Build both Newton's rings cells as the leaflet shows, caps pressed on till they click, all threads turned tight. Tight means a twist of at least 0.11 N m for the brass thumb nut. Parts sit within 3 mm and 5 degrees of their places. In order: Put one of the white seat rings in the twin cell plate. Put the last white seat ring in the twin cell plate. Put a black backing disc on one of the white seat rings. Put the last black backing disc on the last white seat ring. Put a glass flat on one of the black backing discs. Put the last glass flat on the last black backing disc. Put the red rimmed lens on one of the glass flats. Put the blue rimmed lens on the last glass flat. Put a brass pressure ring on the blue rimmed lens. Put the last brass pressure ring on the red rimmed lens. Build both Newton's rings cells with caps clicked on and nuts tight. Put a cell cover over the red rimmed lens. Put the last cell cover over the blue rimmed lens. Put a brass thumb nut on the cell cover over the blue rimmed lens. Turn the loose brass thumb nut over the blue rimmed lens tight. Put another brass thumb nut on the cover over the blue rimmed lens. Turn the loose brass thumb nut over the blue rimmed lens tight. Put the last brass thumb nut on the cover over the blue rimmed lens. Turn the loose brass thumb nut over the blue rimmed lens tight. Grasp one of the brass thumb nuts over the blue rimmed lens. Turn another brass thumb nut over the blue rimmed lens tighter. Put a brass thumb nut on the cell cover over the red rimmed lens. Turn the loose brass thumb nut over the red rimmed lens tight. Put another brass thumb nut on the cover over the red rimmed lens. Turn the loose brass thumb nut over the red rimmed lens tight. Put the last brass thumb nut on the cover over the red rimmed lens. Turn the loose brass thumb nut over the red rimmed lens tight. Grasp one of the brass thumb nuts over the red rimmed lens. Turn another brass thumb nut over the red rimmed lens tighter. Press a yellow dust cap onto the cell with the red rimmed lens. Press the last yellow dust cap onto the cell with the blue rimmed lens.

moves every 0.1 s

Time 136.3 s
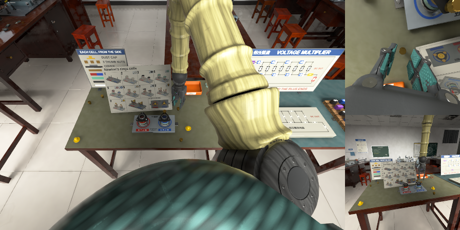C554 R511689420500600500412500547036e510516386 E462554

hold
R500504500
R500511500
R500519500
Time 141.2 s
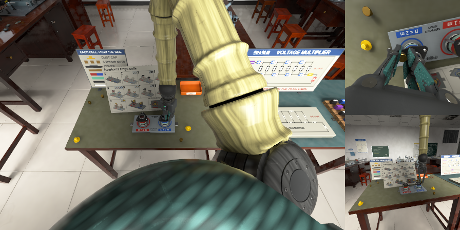C554 R496683389500600500412500547016e499506377 E462554

R500503500500500500507
hold
hold
hold
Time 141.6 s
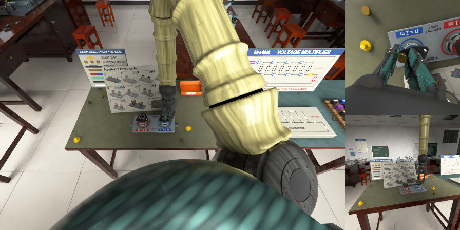C554 R496684389500600499412500547023e499506378 E462554

hold
R500499500
hold
R500499500
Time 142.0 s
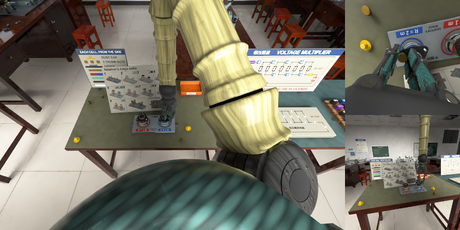C554 R496684389500600500412500547023e499506378 E462554

hold
hold
hold
R492499490
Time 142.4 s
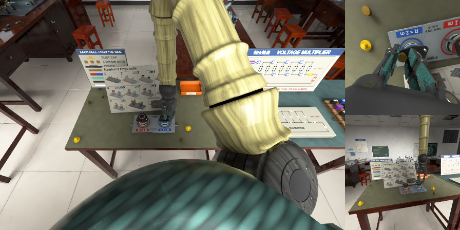C554 R496683388500600500412500547023e499506378 E462554

R486499482
R493499484
R503498492
R511499506
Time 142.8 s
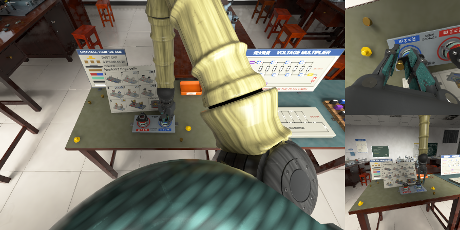C554 R495683384500600500412500547024e497505377 E462554

R514501518
R516501524
R515500523
R506500516
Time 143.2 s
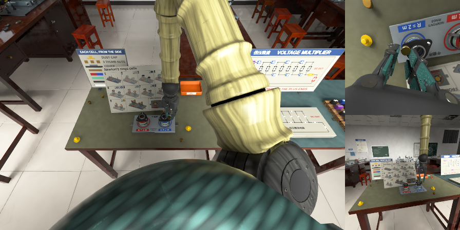C554 R499683393499600500412500547023e503506379 E462554

R496500506
R489500493
R486499481
R485499476
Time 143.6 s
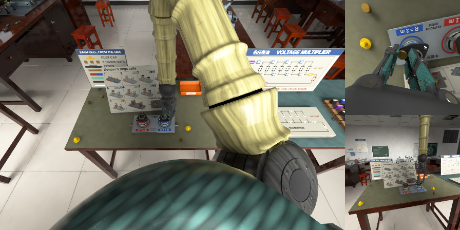C554 R495683389501600499411501547023e498506377 E462554

R486499476
R494499483
R503499492
R511500507
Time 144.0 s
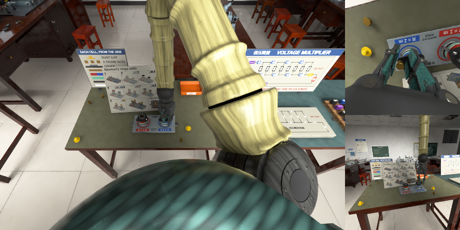C554 R494683384500600500411500547024e497505376 E462554

R514501518
R516500523
R514500523
R506500517
